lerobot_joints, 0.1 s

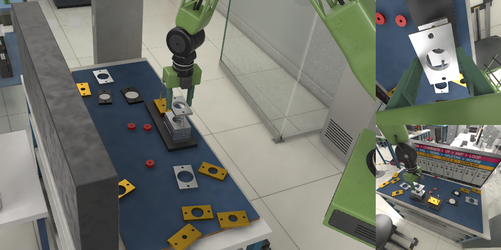R joints 0 42 123 0 15 38, 724 -5 147, 0 0 -100, -63 -78 0, 57. Torso joints 813. Base. Camera 191 1020 973, 34 -71 -62, -86 -50 9
{"j1.pos": 0.5, "j2.pos": 42.4, "j3.pos": 122.6, "j4.pos": 0.3, "j5.pos": 14.9, "j6.pos": 38.2, "grip.pos": 55, "t1.pos": 812.8, "forward.pos": 0.0, "left.pos": 0.0, "turn_left.pos": 0.0}

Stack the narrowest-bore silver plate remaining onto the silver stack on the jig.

{"j1.pos": 0.5, "j2.pos": 43.4, "j3.pos": 122.7, "j4.pos": 0.3, "j5.pos": 13.8, "j6.pos": 38.2, "grip.pos": 46, "t1.pos": 812.9, "forward.pos": 0.1, "left.pos": -0.1, "turn_left.pos": 0.0}
